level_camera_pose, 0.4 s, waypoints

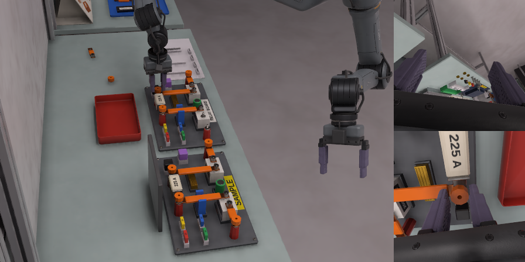R -101 999 1539, 0 100 0, -96 0 -29, 31. L 426 861 955, 6 86 -51, 82 -34 -47, 94. Base. Camera 1098, 3 61 79, 100 -5 0
R475750635500600500404500471031 L607715489506586449582466453094 B500500500

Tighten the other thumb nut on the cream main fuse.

R475750635500600500404500471001
